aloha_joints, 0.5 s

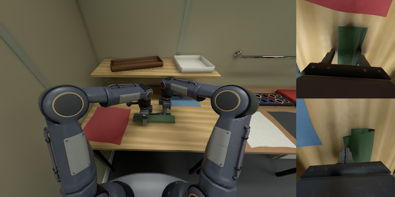R joints -10 39 10 80 -23 77 -61, 500 -115 17, -13 0 -99, -99 2 13, 2. L joints -24 36 9 91 -25 67 -47, 447 20 17, 0 0 -100, 100 -3 0, 68. Torso joints 309. Base. Head 0 42. Camera 56 0 549, 74 0 -67, 0 -100 0
[-0.415, 0.625, 0.166, 1.590, -0.430, 1.165, -0.820, 0.62, -0.173, 0.674, 0.178, 1.388, -0.408, 1.350, -1.056, 0.02, 0.309, 0.000, 0.000, 0.000, -0.001, 0.735]

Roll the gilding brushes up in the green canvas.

[-0.414, 0.629, 0.165, 1.588, -0.431, 1.163, -0.820, 0.59, -0.173, 0.674, 0.177, 1.388, -0.408, 1.350, -1.056, 0.03, 0.309, 0.000, 0.000, 0.000, -0.001, 0.736]
